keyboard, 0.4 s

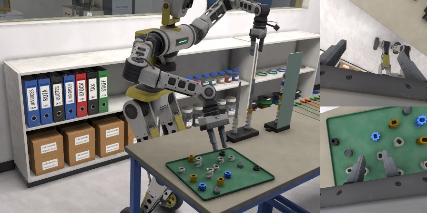R 255 638 1267, 27 87 -40, -83 0 -56, 36. L 522 408 1929, 0 100 0, -56 0 -83, 110. Base. Camera 741, 2 36 93, 100 -4 0

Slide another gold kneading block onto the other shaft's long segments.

R> a2 f21 s83 k9 e4 l6
